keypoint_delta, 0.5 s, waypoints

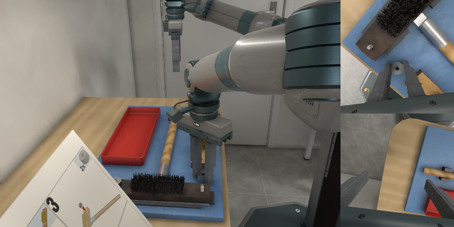R 14 337 1124, 0 100 0, -6 0 -100, 128. L 64 472 609, 0 100 -1, -72 0 70, 27. Camera 505, -2 44 90, 100 4 0

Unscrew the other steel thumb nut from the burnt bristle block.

R500500500 L500469500494500520503500480
